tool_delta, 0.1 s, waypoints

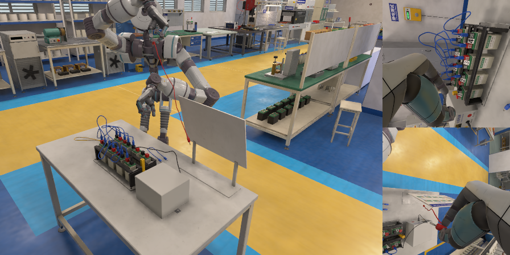R -190 212 1482, -24 80 -55, 96 28 -1, 0, tips 22 43 153, 25 70 155, 9 56 79. L -235 650 1490, 44 63 -64, 82 1 58, 17, tips 21 -32 154, 23 -84 155, 9 -54 93. Base. Camera 920, 1 44 90, 100 -3 0

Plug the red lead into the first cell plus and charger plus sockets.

R499498500499501500500t503513496i502489496m500500500 L500500500500500500501t500500500i500500500m500500499 B500500500
